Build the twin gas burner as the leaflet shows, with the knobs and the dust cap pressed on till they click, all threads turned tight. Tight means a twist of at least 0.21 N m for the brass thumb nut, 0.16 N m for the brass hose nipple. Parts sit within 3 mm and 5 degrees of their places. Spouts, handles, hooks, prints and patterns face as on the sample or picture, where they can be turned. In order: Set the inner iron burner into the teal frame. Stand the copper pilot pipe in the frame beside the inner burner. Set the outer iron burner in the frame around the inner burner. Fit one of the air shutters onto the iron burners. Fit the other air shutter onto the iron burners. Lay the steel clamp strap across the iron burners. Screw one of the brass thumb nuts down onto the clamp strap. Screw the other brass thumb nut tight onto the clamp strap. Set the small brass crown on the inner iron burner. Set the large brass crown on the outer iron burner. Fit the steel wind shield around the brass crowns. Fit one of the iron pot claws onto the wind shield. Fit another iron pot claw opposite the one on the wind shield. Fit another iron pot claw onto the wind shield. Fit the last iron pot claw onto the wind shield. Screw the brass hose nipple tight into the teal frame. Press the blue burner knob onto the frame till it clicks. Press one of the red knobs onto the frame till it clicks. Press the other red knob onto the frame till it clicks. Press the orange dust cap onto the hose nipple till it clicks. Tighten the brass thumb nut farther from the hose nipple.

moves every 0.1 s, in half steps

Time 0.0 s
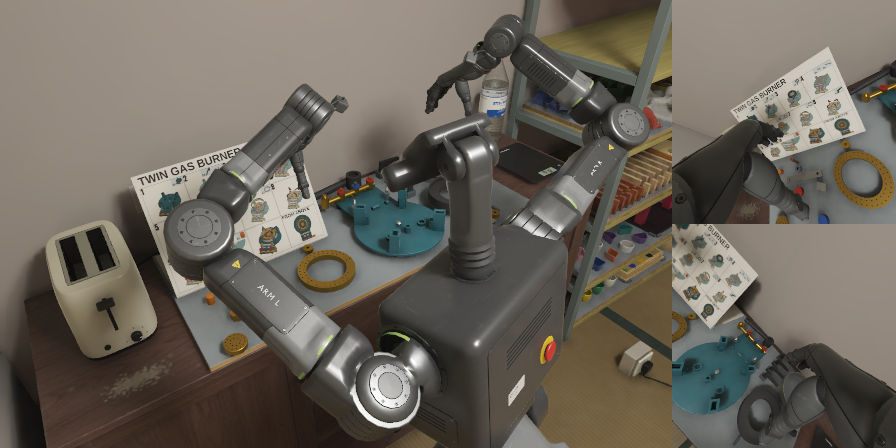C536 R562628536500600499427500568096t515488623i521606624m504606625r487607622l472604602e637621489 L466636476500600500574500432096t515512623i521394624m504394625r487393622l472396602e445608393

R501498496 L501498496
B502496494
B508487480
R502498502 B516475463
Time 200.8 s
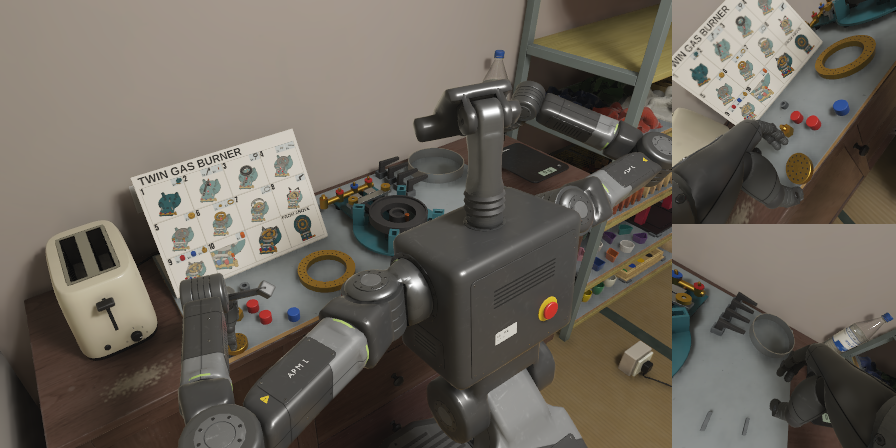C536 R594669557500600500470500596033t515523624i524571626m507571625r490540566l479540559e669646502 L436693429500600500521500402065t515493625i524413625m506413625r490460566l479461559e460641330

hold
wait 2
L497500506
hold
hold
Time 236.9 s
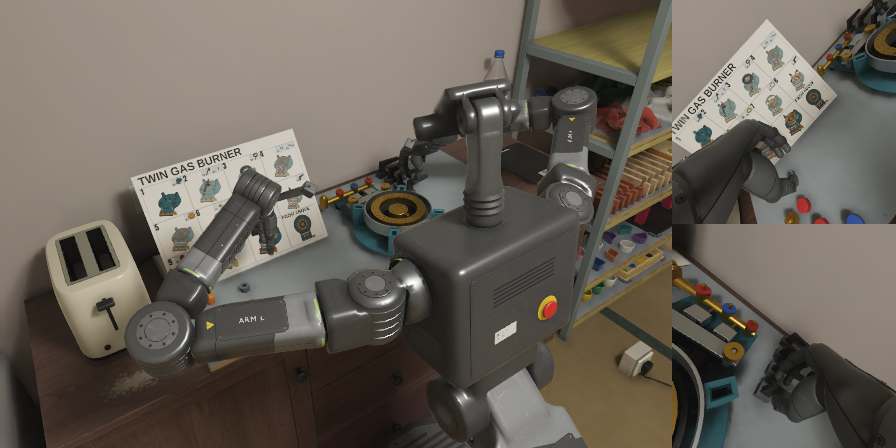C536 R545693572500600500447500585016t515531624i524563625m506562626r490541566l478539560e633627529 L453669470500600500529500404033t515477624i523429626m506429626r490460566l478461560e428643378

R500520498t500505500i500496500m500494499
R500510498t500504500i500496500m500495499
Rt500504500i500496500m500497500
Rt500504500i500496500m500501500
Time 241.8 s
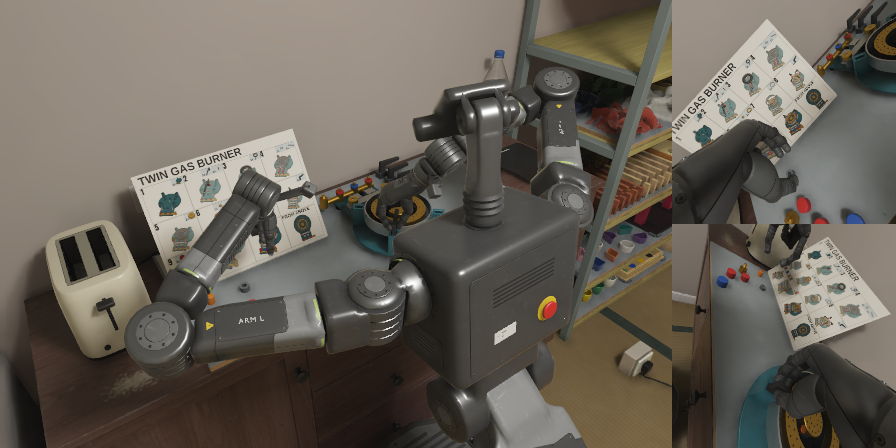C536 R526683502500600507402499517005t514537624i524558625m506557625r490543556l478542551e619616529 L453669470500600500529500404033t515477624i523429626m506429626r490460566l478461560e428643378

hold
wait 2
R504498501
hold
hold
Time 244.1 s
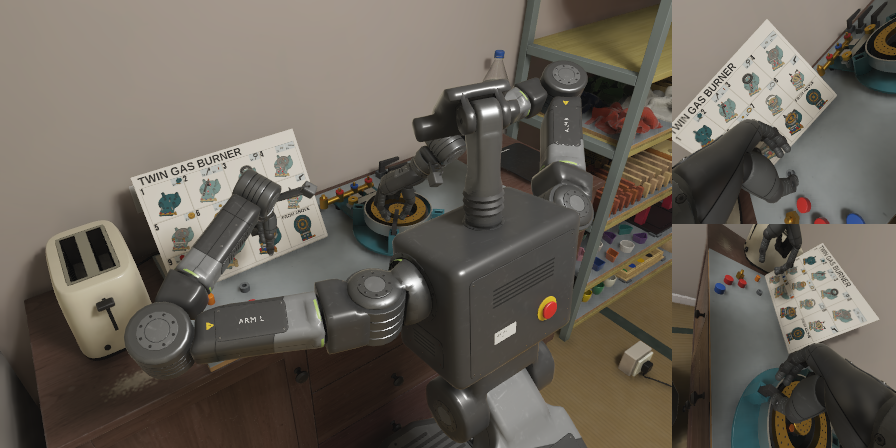C536 R526676502500600507402499517018t515530624i524563625m507564625r490541565l478540558e621612527 L453669470500600500529500404033t515477624i523429626m506429626r490460566l478461560e428643378

R503470505500502500500l501500501
R507462528500510502500r500500501
R513470563500520502500
R518486595498528502500l500499501
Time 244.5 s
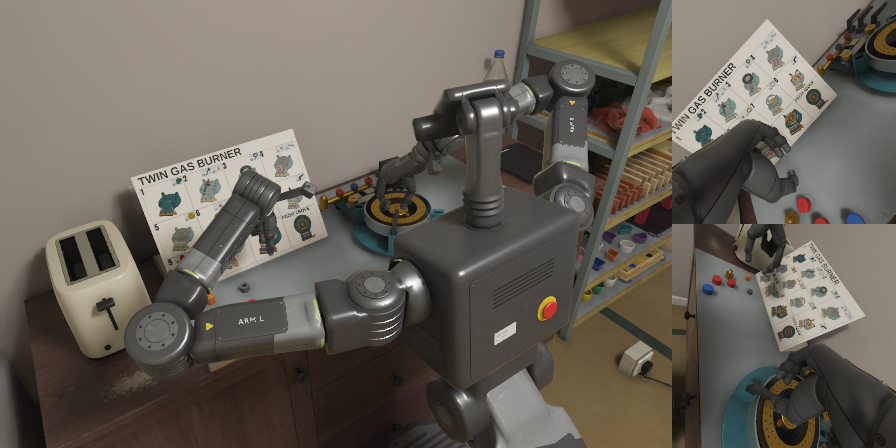C536 R527670508500600507403498524022t515528624i524565625m507565625r490541566l479540559e625611526 L453669470500600500529500404033t515477624i523429626m506429626r490460566l478461560e428643378

R520502609498532502500e535520498
R519510611498532502500
R520510609498532502500
R520510609498534502500
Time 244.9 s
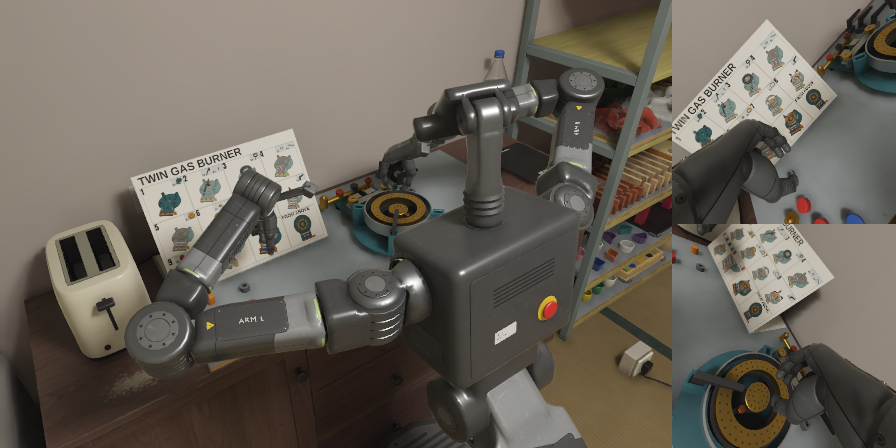C536 R530672531500600504411498545022t515528624i524565625m507566625r490540566l478539560e631616526 L453669470500600500529500404033t515477624i523429626m506429626r490460566l478461560e428643378

R521510609498534502500
R521512609498534502500e499510504
R521512609500534502500e493506505
R520510609500534500500e486506508
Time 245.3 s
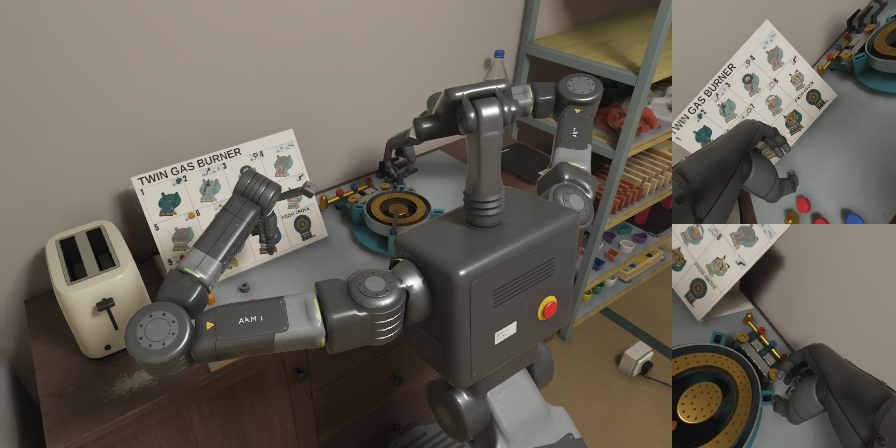C536 R534674554500600502425499566022t515528624i524565625m507566625r490540566l478539560e631619527 L453669470500600500529500404033t515477624i523429626m506429626r490460566l478461560e428643378

R520510607498532500500e480508511
R518516605498532500500e476508512
R517524600500530502500e473510514
R515534578500524500500e475516514
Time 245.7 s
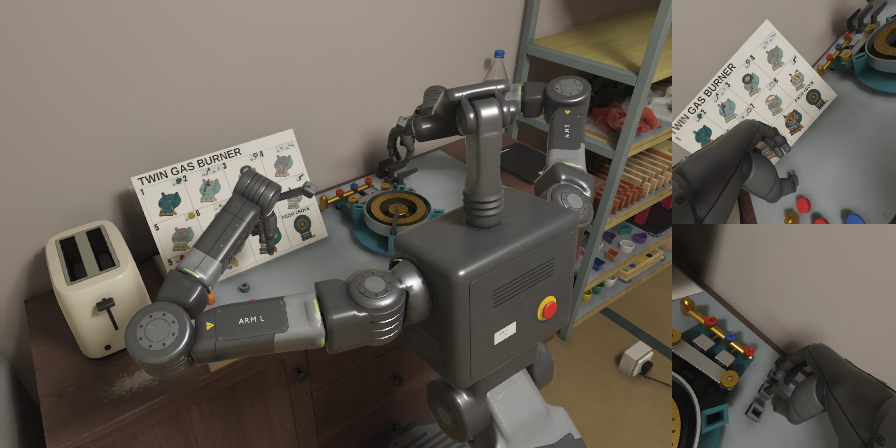C536 R538678576500600500442500581022t515528624i524565625m507566625r490540566l478539560e627621529 L453669470500600500529500404033t515477624i523429626m506429626r490460566l478461560e428643378

R509540542500514500500e484518511
R504536513e495518507
R500514502e495506503
R500502498502500500500
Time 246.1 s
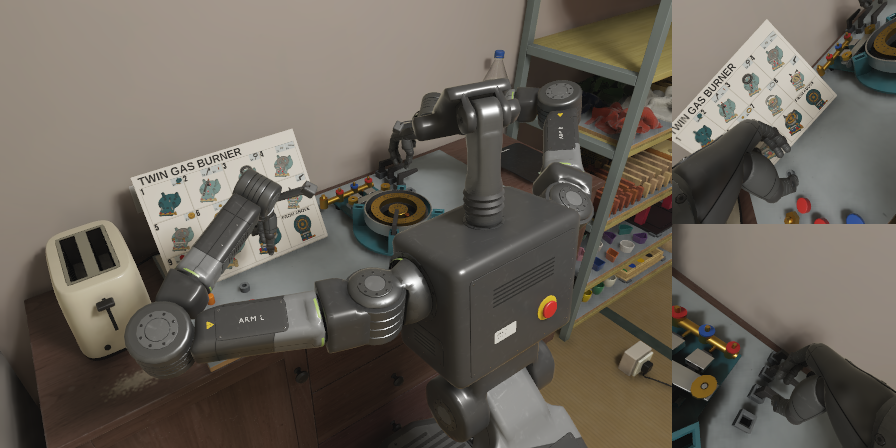C536 R539685582500600499447501585022t515528624i524565625m507566625r490540566l478539560e624624531 L453670470500600500529500404033t515477624i523429626m506429626r490460566l478461560e428643378

hold
hold
hold
hold
R500510498
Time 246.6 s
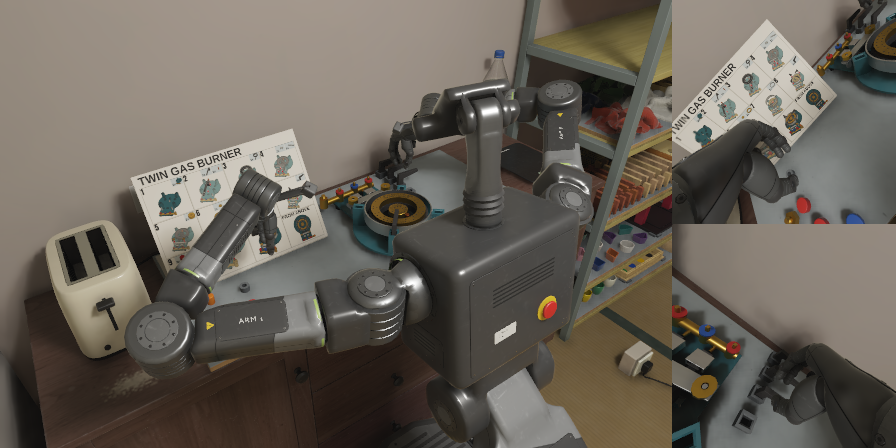C536 R539685582500600500447500585022t515528624i524565625m507566625r490540566l478539560e624624531 L453669470500600500529500404033t515477624i523429626m506429626r490460566l478461560e428643378

R500524498500502500500
R500534498
R500534498t500501500i500499500m500498500
R502530498t500503500i500497500m500496500
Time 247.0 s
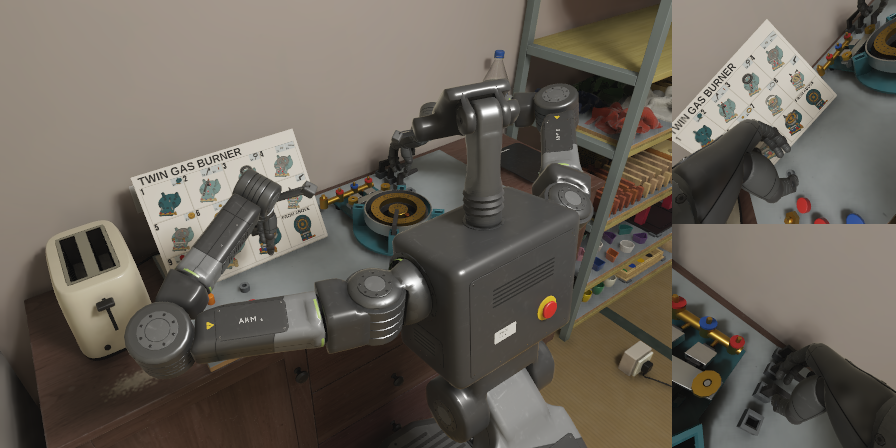C536 R539692582500600500447500585020t515529624i524565625m507564625r490540566l478539560e624626532 L453669470500600500529500404033t515477624i523429626m506429626r490460566l478461560e428643378

R502526498m500496500
R502516498t500503500i500496500m500495500
Ri500496500m500495500
Rt500502500i500496500m500495500
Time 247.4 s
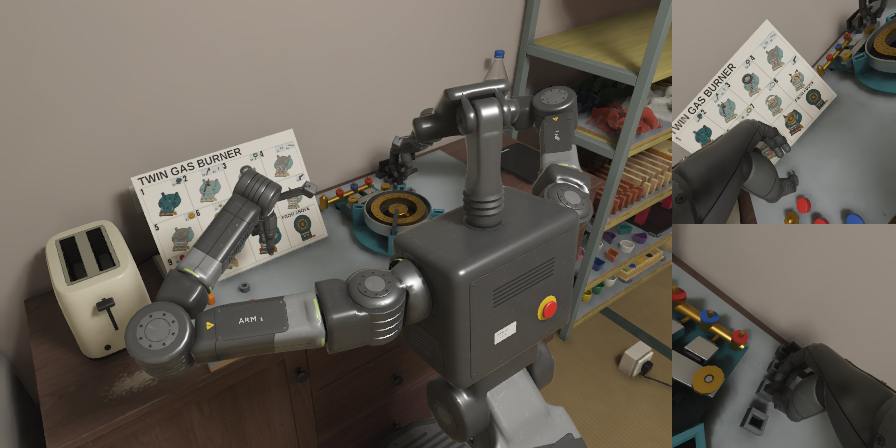C536 R539695582500600500447500585012t515532624i524560625m507558625r490540566l478539560e623628532 L453669470500600500529500404033t515477624i523429626m506429626r490460566l478461560e428643378

Rt500502500i500496500
Rt500503500i500497500
R500494498m499500500
R500480498t500501500i499500500m500498499
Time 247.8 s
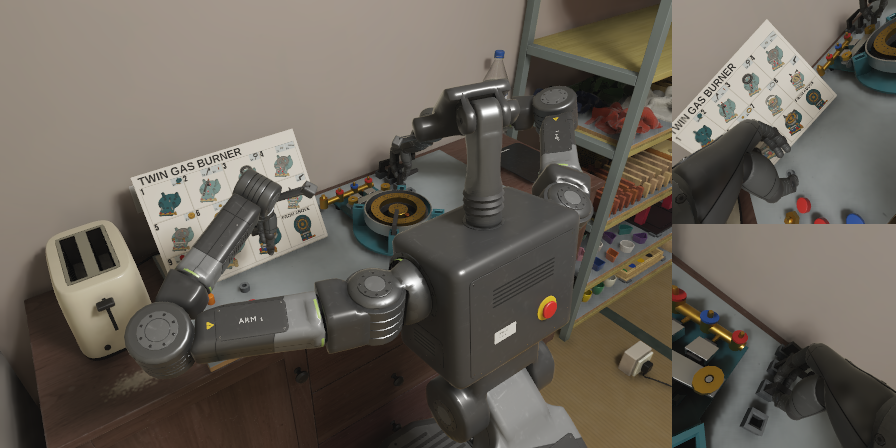C536 R539695582500600500448500585008t515534624i524557625m506557625r490540566l478539560e623628532 L453669470500600500529500404033t515477624i523429626m506429626r490460566l478461560e428643378

R500464498t500506498i499497499m500496498r500500498l501500498e501482494
R502454498t501511496i499495498m500493497r500500497e503476492
R502454498t501512496i499494498r500500497l501501497
R502472500m499496499r500500497
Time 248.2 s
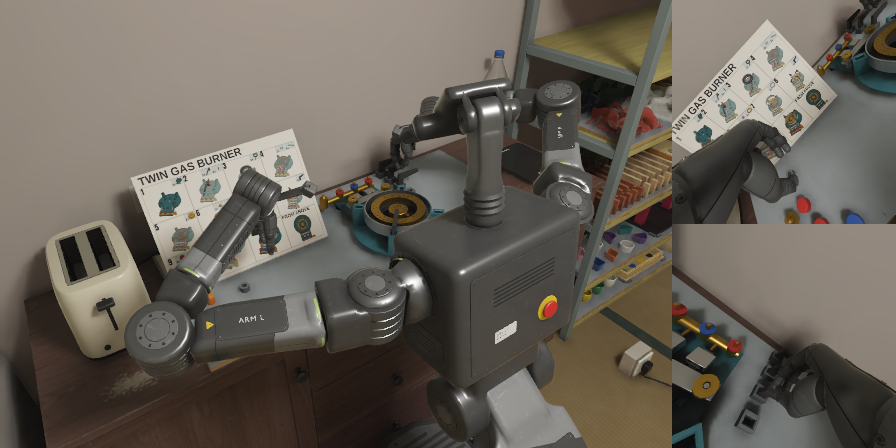C536 R539686582500600500447500585000t516542621i523553624m506551623r490540563l479540557e624624531 L453669470500600500529500404033t515477624i523429626m506429626r490460566l478461560e428643378

R502490500t499493503i501503501m500504502r500500502l500500502
Rr500500503
Rt500499500i500501500m500501500r500500502l500500502
Rt500500501i500501501m500502501r500500501l500500501
Rt500502500i500501500m500499500
